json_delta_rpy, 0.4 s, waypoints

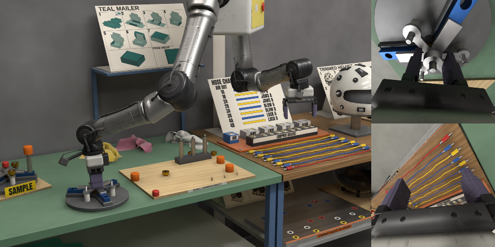R -253 0 222, -4 -4 -100, 96 26 -5, 94. L 363 478 65, -4 -3 -100, 54 -84 1, 39. Base. Camera -420 1914 672, 30 -92 -25, -95 -30 -2

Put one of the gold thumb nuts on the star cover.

{"right": {"position": {"x": -0.1, "y": 0.1, "z": 0.0}}, "left": {"position": {"x": -7.1, "y": -11.3, "z": 41.1}, "rotation": {"roll": 0.1, "pitch": -0.1, "yaw": 2.1}, "grip": 0.45}, "base": {"forward": -0.1, "left": -0.1, "turn_left": 0.0}}
